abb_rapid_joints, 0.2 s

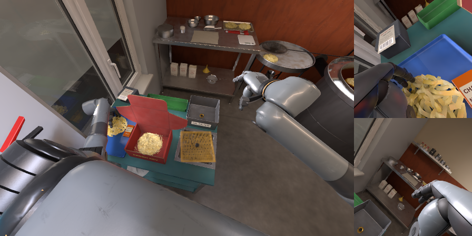R joints 35 51 -43 131 22 -69 53, 558 -63 433, 31 12 -94, 88 34 33, 96, tips 17 -13 122, 29 106 123, 6 107 125, -18 107 121. L joints 7 24 33 63 25 -60 -23, 422 610 53, -21 -6 -98, -93 -28 22, 88, tips 17 6 123, 28 -99 125, 6 -99 125, -17 -99 121. Torso joints 874. Base. Head 22 55. Camera 116 27 798, 53 21 -82, 37 -93 0
T_ROB_R: MoveAbsJ [35.1,51.4,-42.6,131.3,22.0,-68.9,52.7], vmax, fine, tool0;
T_ROB_R: g_MoveTo 96.0;
T_ROB_R: Set_thumb [16.9,-12.8,121.9];
T_ROB_R: Set_index [29.1,106.0,123.5];
T_ROB_R: Set_middle [5.6,107.0,124.6];
T_ROB_R: Set_ring [-18.0,106.8,121.1];
T_ROB_L: MoveAbsJ [7.5,23.7,32.9,63.3,24.9,-60.3,-23.0], vmax, fine, tool0;
T_ROB_L: g_MoveTo 88.1;
T_ROB_L: Set_thumb [16.7,5.5,123.4];
T_ROB_L: Set_index [28.3,-98.7,125.0];
T_ROB_L: Set_middle [5.6,-99.5,124.6];
T_ROB_L: Set_ring [-17.3,-99.3,121.4];
Set_torso [873.7];
Set_base [0.0,0.0,0.0];
Set_head [21.9,54.9];

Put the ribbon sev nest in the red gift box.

T_ROB_R: MoveAbsJ [35.1,51.4,-42.6,131.4,21.9,-69.0,52.7], vmax, fine, tool0;
T_ROB_R: Set_thumb [16.8,-12.7,121.9];
T_ROB_R: Set_index [29.1,105.9,123.5];
T_ROB_L: MoveAbsJ [2.4,22.3,33.8,69.7,25.7,-65.0,-23.9], vmax, fine, tool0;
T_ROB_L: g_MoveTo 87.6;
T_ROB_L: Set_thumb [16.2,6.0,123.4];
T_ROB_L: Set_index [28.0,-99.5,124.6];
T_ROB_L: Set_middle [5.6,-98.6,124.9];
T_ROB_L: Set_ring [-17.6,-99.4,121.4];
